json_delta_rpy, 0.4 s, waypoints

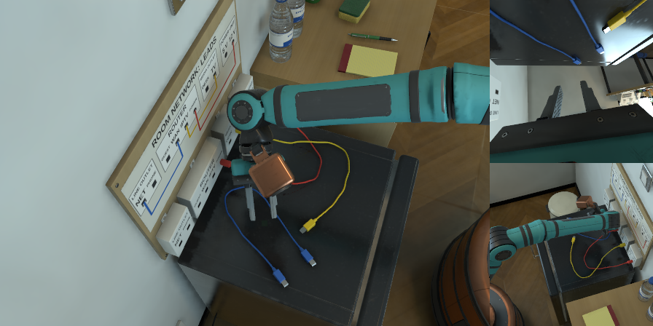R 867 181 123, -27 71 -65, -93 -36 -1, 35. Camera 756 530 976, 19 -47 -86, -96 -27 -6

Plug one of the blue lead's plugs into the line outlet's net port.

{"arm": {"position": {"x": -16.7, "y": 48.6, "z": -12.8}, "rotation": {"roll": 0.1, "pitch": 0.3, "yaw": 24.7}}}
